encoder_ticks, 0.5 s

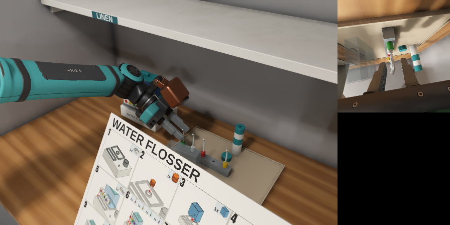R joints 1 -4 116 -62 68 103, 631 -195 944, 16 -82 -55, 98 20 0, 30. Camera 92 -566 1456, 65 51 -56, 62 -79 0
2062,2006,3368,1346,2821,3219,30

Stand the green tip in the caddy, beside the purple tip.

2064,2018,3373,1344,2823,3243,30
